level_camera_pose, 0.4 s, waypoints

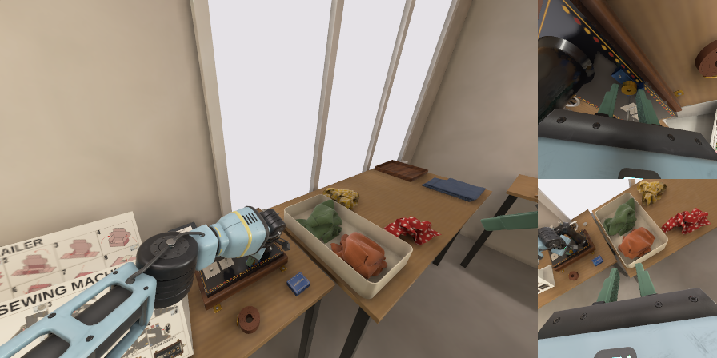R 415 214 251, -16 73 66, 97 1 23, 30. L -64 574 470, -35 93 13, -35 0 -94, 32. Base. Camera 1463, 0 45 89, 100 0 0
R604554313484573566597501523030 L484643367465593513465500406032 B500500500

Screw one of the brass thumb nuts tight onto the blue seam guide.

L484643367464593508478500402020
